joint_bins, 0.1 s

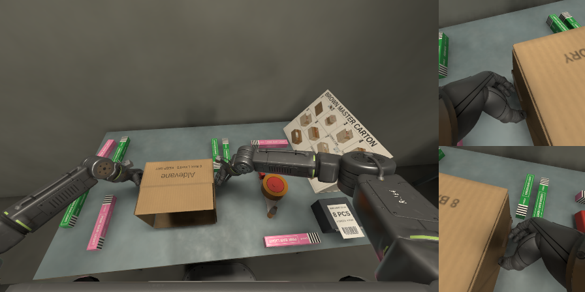R joints 64 30 -97 96 60 -50 90, 447 8 96, -43 48 -77, 86 -3 -50, 40, tips 14 12 104, 19 65 105, 4 65 105, -10 66 102, -23 68 91. L joints 15 61 -34 98 74 -60 43, 428 292 97, -37 -52 -77, -85 -14 51, 42, tips 16 -12 105, 19 -67 105, 3 -66 105, -10 -67 102, -23 -68 92. Torso joints 800. Base. Head 0 50. Camera 131 1 706, 64 0 -77, 0 -100 0

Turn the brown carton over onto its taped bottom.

128 130 128 129 128 128 127 127 128 128 128 128 128 128 128 128 128 128 128 128 128 128 128 126 130 129 126 131 130 123 133 128 128 127 127 129 128 128 128 128 128 128 128 128 128 128 128 128 128 128 128 128
